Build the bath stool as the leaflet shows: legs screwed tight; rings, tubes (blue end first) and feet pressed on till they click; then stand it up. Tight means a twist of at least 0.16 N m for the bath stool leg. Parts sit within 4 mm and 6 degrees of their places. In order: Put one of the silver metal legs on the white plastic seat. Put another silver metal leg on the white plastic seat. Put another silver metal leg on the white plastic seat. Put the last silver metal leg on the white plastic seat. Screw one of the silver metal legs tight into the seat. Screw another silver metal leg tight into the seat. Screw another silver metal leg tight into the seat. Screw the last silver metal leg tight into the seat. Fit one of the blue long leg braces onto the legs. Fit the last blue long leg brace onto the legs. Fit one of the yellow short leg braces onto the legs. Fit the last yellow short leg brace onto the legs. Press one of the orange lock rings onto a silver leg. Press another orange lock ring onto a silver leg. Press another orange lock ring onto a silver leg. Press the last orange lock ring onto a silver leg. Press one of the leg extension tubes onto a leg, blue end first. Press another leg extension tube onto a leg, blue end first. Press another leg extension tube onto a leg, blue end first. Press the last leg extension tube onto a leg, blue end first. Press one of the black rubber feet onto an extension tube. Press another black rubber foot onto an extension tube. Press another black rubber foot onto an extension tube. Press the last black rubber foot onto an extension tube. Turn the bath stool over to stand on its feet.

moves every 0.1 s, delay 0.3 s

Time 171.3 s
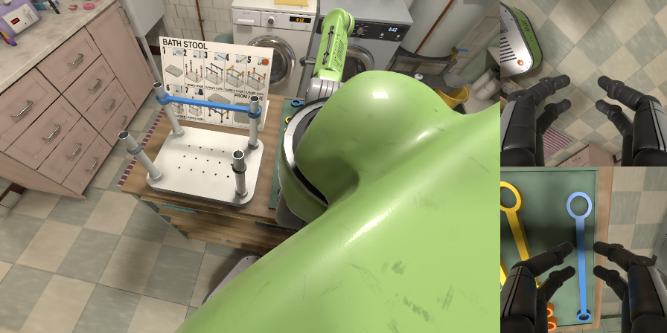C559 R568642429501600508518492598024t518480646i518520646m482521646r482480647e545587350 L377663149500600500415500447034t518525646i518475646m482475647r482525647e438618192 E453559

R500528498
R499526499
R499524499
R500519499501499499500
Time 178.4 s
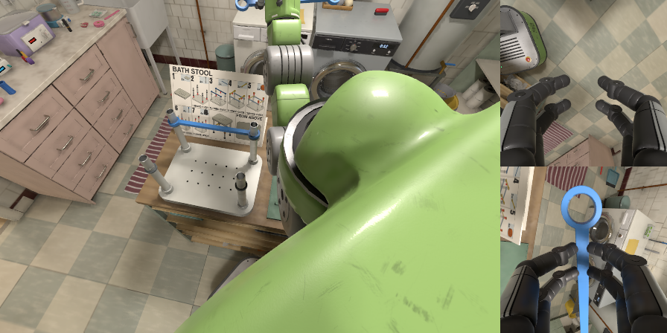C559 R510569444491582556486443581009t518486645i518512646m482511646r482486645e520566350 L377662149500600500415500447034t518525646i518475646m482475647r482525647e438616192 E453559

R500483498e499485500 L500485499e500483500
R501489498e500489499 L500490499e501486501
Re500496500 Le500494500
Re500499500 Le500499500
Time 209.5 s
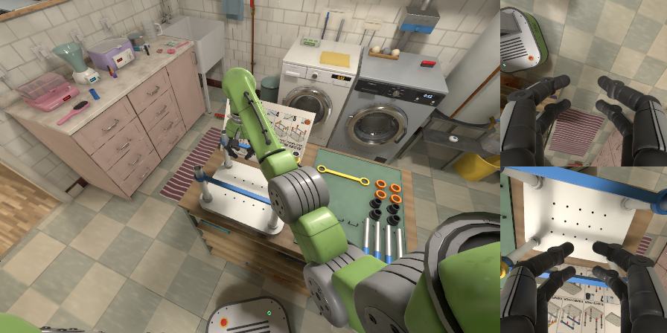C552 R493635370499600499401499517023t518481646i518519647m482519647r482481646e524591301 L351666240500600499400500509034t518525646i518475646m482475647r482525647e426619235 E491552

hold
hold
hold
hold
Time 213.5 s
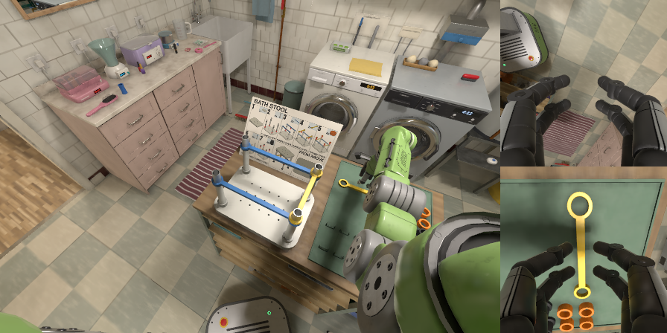C552 R624683375503600507547492588024t518480646i518520647m482520647r482480646e581605307 L350665240500600500400500509034t518525646i518475646m482475647r482525647e425618237 E491552

hold
R499499500
hold
hold
R499500499
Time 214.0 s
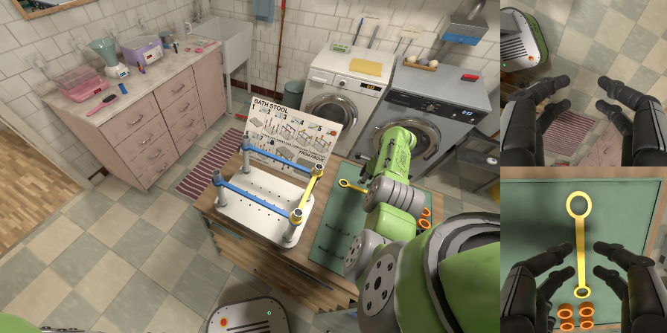C552 R624683375504600507547492588024t518480646i518520647m482520647r482480646e581606306 L350665240500600500400500509034t518525646i518475646m482475647r482525647e426618237 E491552

hold
hold
R500512498
R499524498
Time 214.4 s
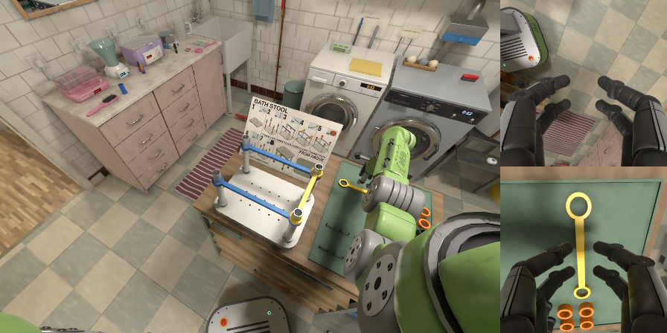C552 R624683375504600507547492588024t518480646i518520647m482520647r482480646e581606307 L350665240500600500400500509034t518525646i518475646m482475647r482525647e426618237 E491552

R499528498
R500526499501500501500
R500524499
R500520499
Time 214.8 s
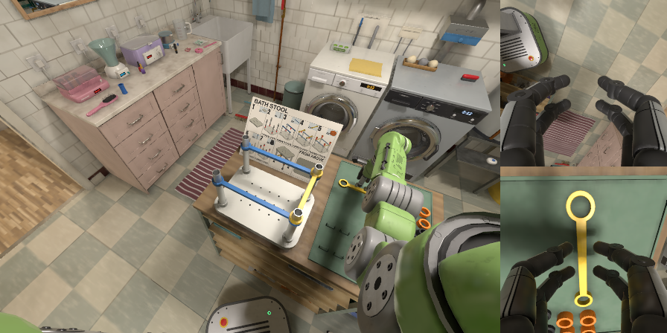C552 R624690375504600507547492588024t518480646i518520647m482520647r482480646e581607307 L350665240500600500400500509034t518525646i518475646m482475647r482525647e426618237 E491552

R500511499
hold
R499501498
Rt500502501i500497500m500497500r500501501
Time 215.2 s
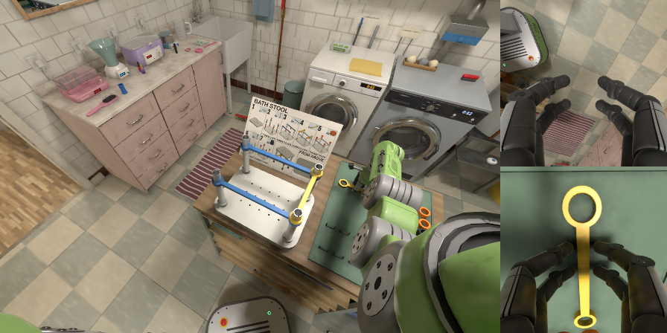C552 R624700375503600507547493588024t518480646i518520647m482520647r482480646e583608310 L350665240500600500400500509034t518525646i518475646m482475647r482525647e425618236 E491552

Rt500507501i500495500m500495500r500507501
Rr500504501
Ri500495500m500495500r500505500
Rt500504500i500495500m500495500r500505500
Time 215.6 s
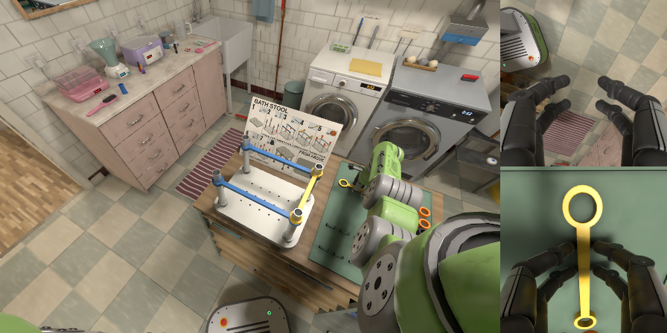C552 R624700375503600507547492588022t518481647i518519647m482519647r482481646e584608310 L350665240500600500400500509034t518525646i518475646m482475647r482525647e426618237 E491552

Rt500502499i500498499m500498499r500502499
Rt500514494i500483492m500483492r500518492
Rt500524487i500469483m500470483r500531482
Rt500525487i500467481m500467481r500533481
Rm500468482r500531482
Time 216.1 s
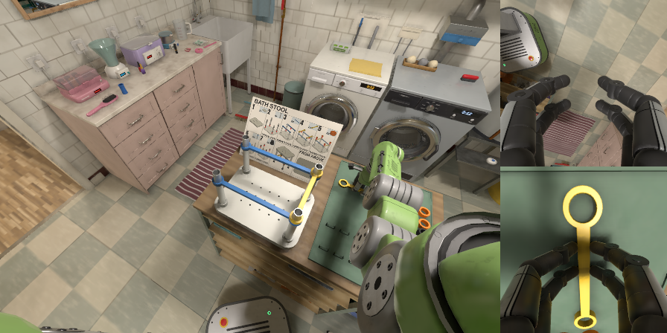C552 R624700375503600507547492588013t518486647i518515647m482515647r482486647e584608310 L350665240500600500400500509034t518525646i518475646m482475647r482525647e426618237 E491552

Ri500466480m500467481r500532481
Rt500523487
hold
R500498499
R500484500
R499469500
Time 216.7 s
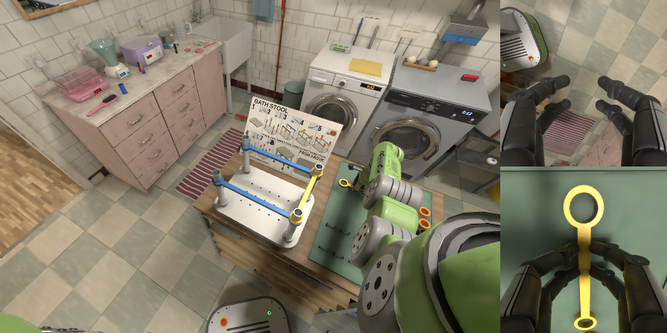C552 R624700375503600507547492588010t518489646i518514646m482514646r482488646e584608310 L350665240500600500400500509034t518525646i518475646m482475647r482525647e426618237 E491552

R494462500500497500500e491498491
R487462500500494500500
R480463502500492501500
R473464504499490502500
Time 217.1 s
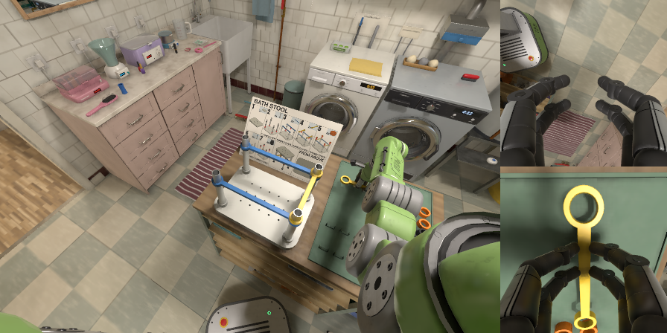C552 R623690375503600508546492589009t518489646i518514646m482514646r482488646e581608306 L350665240500600500400500509034t518525646i518475646m482475647r482525647e425618236 E491552

R465463506499487502500
R457461508499485502500
R452462508499485502500
R449463507499485502500
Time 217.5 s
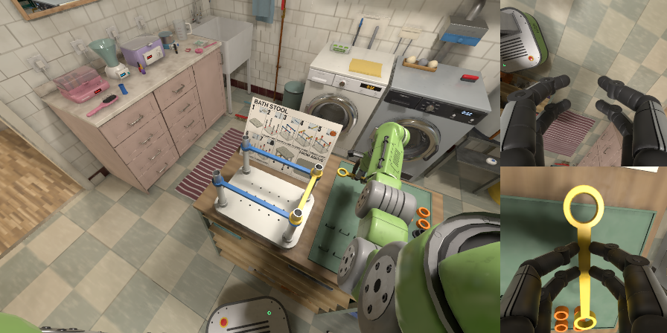C552 R611675377500600508532492594009t518489646i518514646m482514646r482488646e575607304 L350666240500600500400500509034t518525646i518475646m482475647r482525647e426618237 E491552

R448465507499485501500
R448465507499485501500
R447467505499485502500
R446469504499485502500
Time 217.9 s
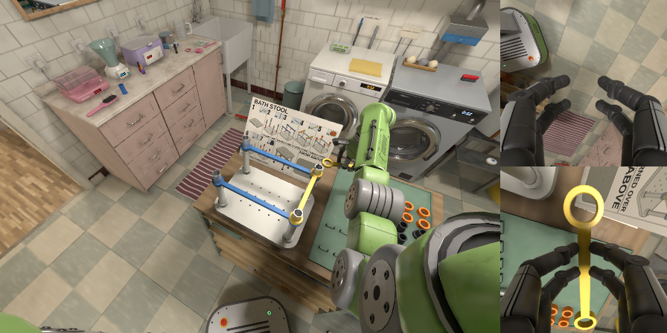C552 R593661380498600507513493599009t518489646i518514646m482514646r482488646e568603304 L350666240500600500400500509034t518525646i518475646m482475647r482525647e426618236 E491552

R445471501499485501500e479488503
R444472498499484501500e478490503
R443475495499484501500e478489499 Le500500500
R442477493500484501500
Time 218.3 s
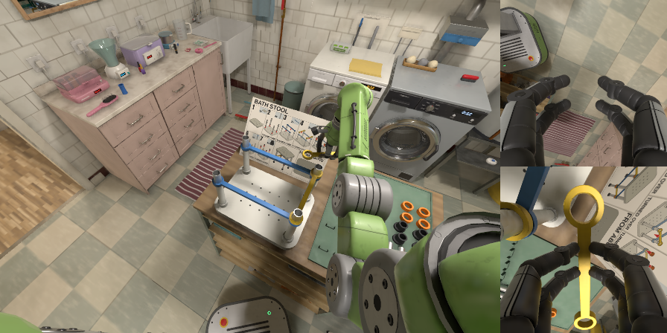C552 R567646383495600506488494599009t518489646i518514646m482514646r482488646e556596304 L350666240500600500400500509034t518525646i518475646m482475647r482525647e426618236 E491552

R441480491500484501500
R441481490499484501500
R442482489499483501500e477493499
R441483488500483501500e476497499
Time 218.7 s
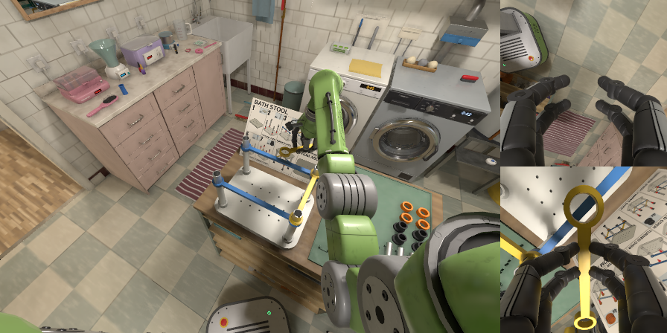C552 R545638381494600505468494594009t518489646i518514646m482514646r482488646e549594303 L351667240500600500400500509034t518525646i518475646m482475647r482525647e426619236 E491552

R441485488501483500500t500524487i500465480m500466480e475495500
R441485488501483500500e474492501
R441488487501482500500
R442491487501481500500
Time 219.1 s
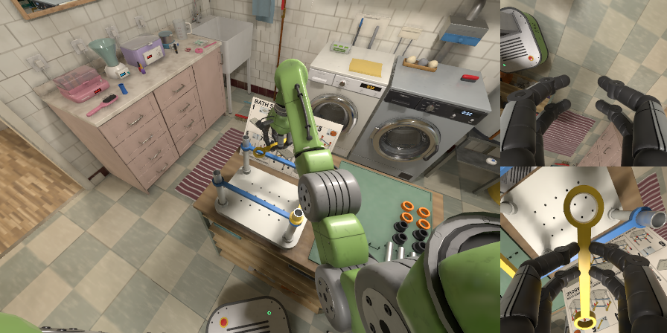C552 R516629376493600503443493582009t518489646i518514646m482514646r482488646e536589301 L351666240500600500400500509034t518525646i518475646m482475647r482525647e426619236 E491552

R448497489501481500500
R456503491502482500500
R469512493502486500500
R481518495501490500500
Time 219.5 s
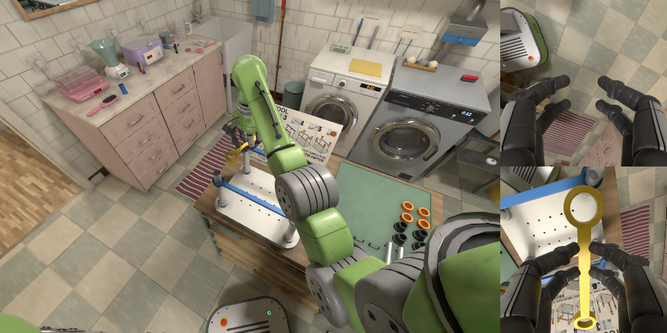C552 R491626371493600503422493563009t518489646i518514646m482514646r482488646e525587302 L351666240500600500400500509034t518525646i518475646m482475647r482525647e426619237 E491552

R491521496501494501500
R498520498
R501512498
R501503499
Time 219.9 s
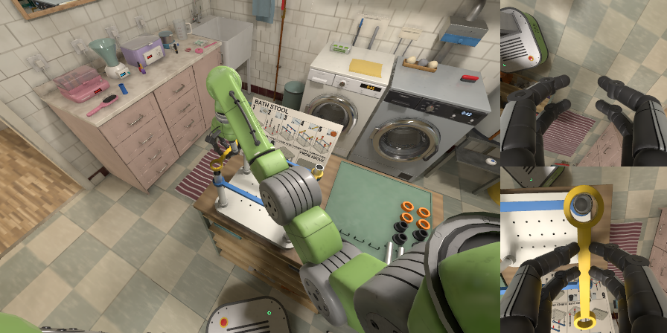C552 R481632369494600503413493549009t518489646i518514646m482514646r482488646e520590302 L351666240500600500400500509034t518525646i518475646m482475647r482525647e427619237 E491552

R501500499
hold
hold
hold
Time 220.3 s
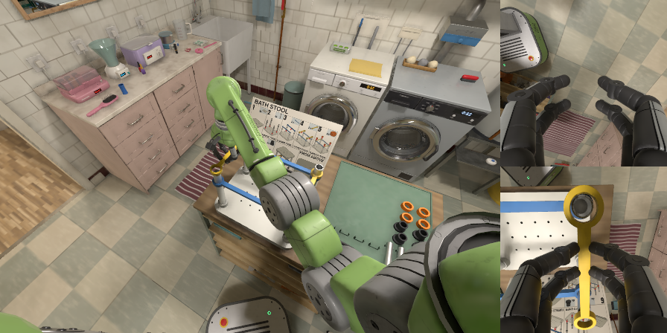C552 R480637369493600504413492549009t518489646i518514646m482514646r482488646e520594301 L351666240500600500400500509034t518525646i518475646m482475647r482525647e426619237 E491552

R503499499
hold
hold
R502498498
hold
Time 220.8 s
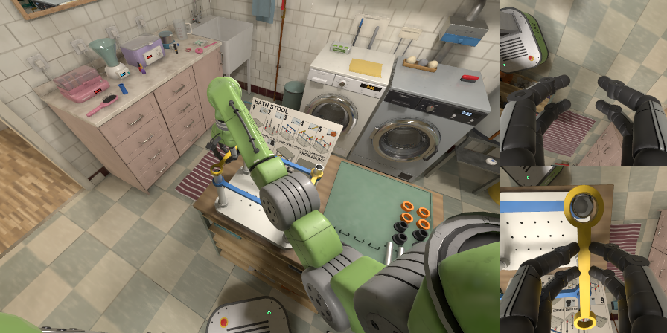C552 R480637369493600504413492549009t518489646i518514646m482514646r482488646e520594301 L351666240500600500400500509034t518525646i518475646m482475647r482525647e426619237 E491552

R501499499
R500501499
R500504499499499499500
R500505498499499498500
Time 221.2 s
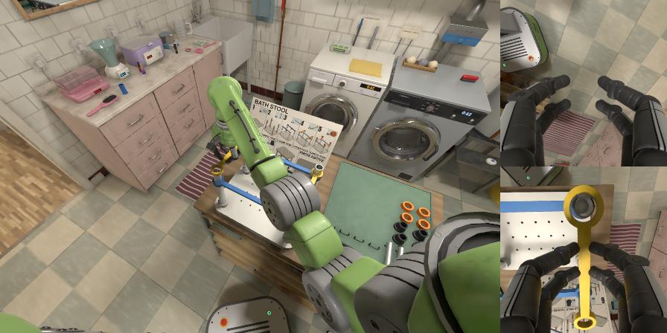C552 R480637369493600504413492549009t518489646i518514646m482514646r482488646e520594301 L351666240500600500400500509034t518525646i518475646m482475647r482525647e426619237 E491552

R500504499
R501504499t500523488i500466480m500467481
R501505499
R502506498
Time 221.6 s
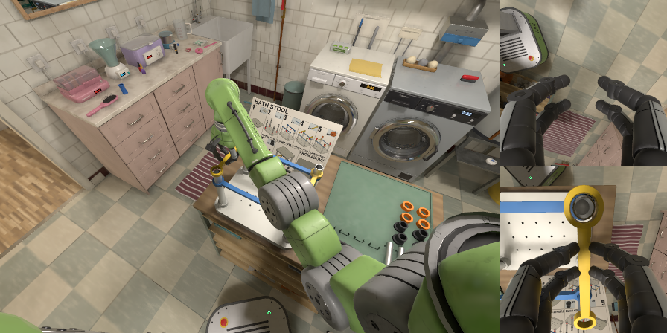C552 R480639369495600502413494548009t518489646i518514646m482514646r482488646e520594301 L351666240500600500400500509034t518525646i518475646m482475647r482525647e426619236 E491552

R501506498
R501505499
hold
hold
